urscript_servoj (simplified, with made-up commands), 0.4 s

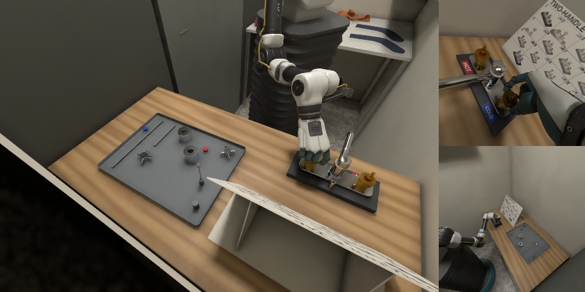R joints 20 11 89 5 -72 21, 553 -316 77, 4 11 -99, 95 -33 0, 13, tips -4 26 125, 35 65 125, 6 44 70, -10 40 63, -22 40 57. Torso joints 448. Base. Camera 805 -705 589, -61 20 -76, 36 93 -4
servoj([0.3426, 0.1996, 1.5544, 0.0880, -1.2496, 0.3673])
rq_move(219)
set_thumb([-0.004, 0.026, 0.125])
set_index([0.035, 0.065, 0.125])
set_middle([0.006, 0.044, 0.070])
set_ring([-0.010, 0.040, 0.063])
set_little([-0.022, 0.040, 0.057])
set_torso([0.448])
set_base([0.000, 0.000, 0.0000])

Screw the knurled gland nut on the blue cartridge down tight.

rq_move(255)
set_thumb([0.009, 0.035, 0.124])
set_index([0.026, 0.055, 0.122])
set_little([-0.021, 0.040, 0.057])
